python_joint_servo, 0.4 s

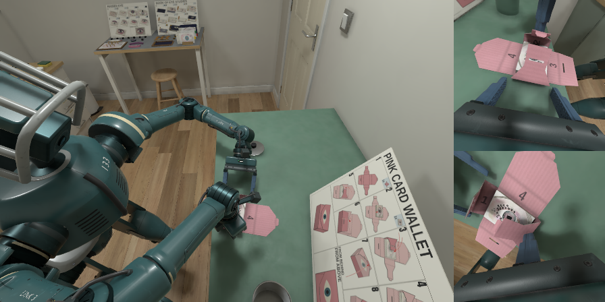R joints 111 7 -111 85 -63 66 21, 450 55 50, -1 16 -99, 75 -65 -11, 0. L joints 58 66 -62 100 -56 66 -69, 447 210 20, 2 -78 -63, -100 -1 -1, 90. Torso joints 264. Base. Camera 545 -242 680, -19 69 -70, 97 22 -6
right.servo_j([1.945, 0.122, -1.936, 1.490, -1.094, 1.160, 0.366])
right.gripper.move(0.000)
left.servo_j([1.009, 1.154, -1.077, 1.737, -0.979, 1.160, -1.210])
left.gripper.move(0.090)
torso.move(0.264)
base.move(0.000, 0.000, 0.000)

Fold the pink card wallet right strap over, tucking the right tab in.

right.servo_j([1.944, 0.144, -1.932, 1.508, -1.095, 1.146, 0.366])
left.servo_j([1.012, 1.159, -1.077, 1.728, -0.983, 1.176, -1.215])
